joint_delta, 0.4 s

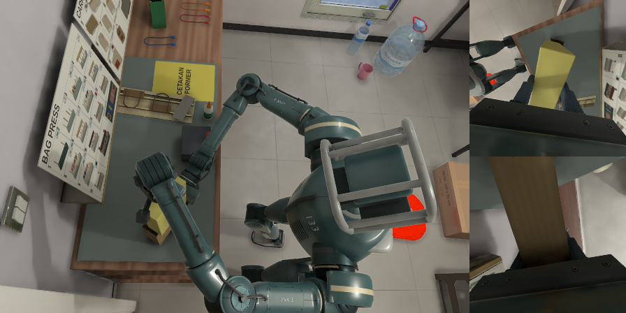R joints 73 39 -102 99 -103 -8 -5, 521 14 129, 44 87 -21, -89 45 -1, 56. L joints 116 9 -88 59 112 -106 -62, 506 28 387, -2 -4 -100, 89 -45 0, 50. Torso joints 385. Base. Camera 409 281 1259, -8 -40 -91, -99 -8 12

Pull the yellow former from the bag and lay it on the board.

R482511549517528537467494 L549576503673572515606494 B500500500
